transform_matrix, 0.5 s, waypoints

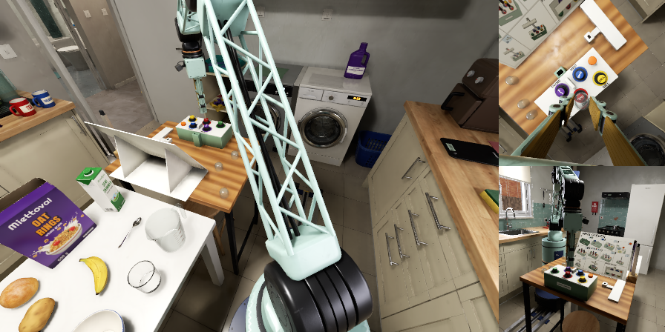R 903 -344 180, -2 0 -100, 91 -42 -2, 39. Base. Camera 39 152 659, 52 -51 -69, -70 -71 0
matrix: 0.421 0.907 -0.022 0.903 0.907 -0.421 0.002 -0.344 -0.007 -0.021 -1.000 0.180; gripper: 0.039
base: 0.000 0.000 0.000

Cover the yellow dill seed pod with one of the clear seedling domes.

matrix: 0.424 0.906 0.008 0.975 0.905 -0.424 0.015 -0.309 0.017 0.001 -1.000 0.139; gripper: 0.035
